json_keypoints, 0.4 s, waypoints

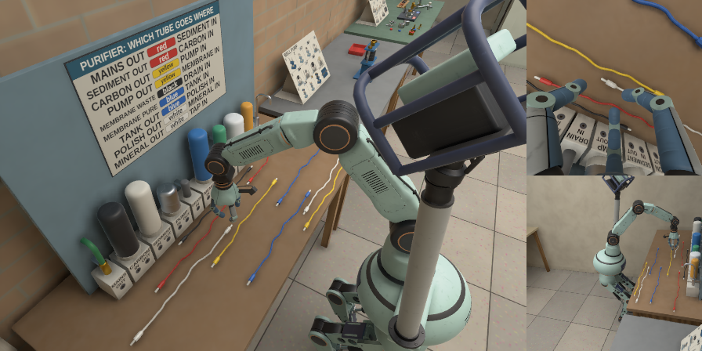R 501 139 912, -2 -4 -100, -1 100 -4, 47, tips 0 -52 147, 18 11 146, -18 11 146. Base. Camera 30 704 1766, 37 -63 -68, -86 -51 0
{"arm": {"points": [503.0, 144.1, 1031.9, 501.7, 105.5, 913.4, 500.7, 172.5, 910.6], "thumb": [0.0, -52.4, 146.6], "index": [18.2, 10.7, 146.3], "middle": [-18.2, 10.7, 146.3]}, "base": [0.0, 0.0, 0.000]}

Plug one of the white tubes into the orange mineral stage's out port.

{"arm": {"points": [519.0, 168.3, 985.3, 519.3, 130.2, 866.6, 518.6, 197.7, 864.1], "index": [18.2, 10.8, 146.3], "middle": [-18.2, 10.8, 146.3]}, "base": [0.0, -0.1, 0.000]}
